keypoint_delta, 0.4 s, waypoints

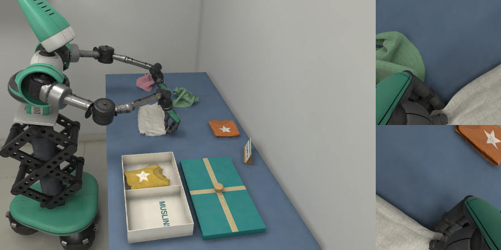R -45 962 1523, -34 94 -6, 92 34 20, 0, tips 15 42 123, 21 54 126, 4 53 124, -13 52 122, -29 54 110. L -106 963 1811, -35 94 -7, -92 -35 -18, 0, tips 15 -42 124, 21 -54 126, 4 -51 125, -13 -53 122, -29 -54 110. Base. Camera 990, 4 52 85, 100 -7 0

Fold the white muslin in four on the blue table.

R500499499471490494533512507t501480501i500518499m500518501r500519500l501518499 L501499500469489494533512507t500520500i500483499m500481500r500483499l501483500 B500500500
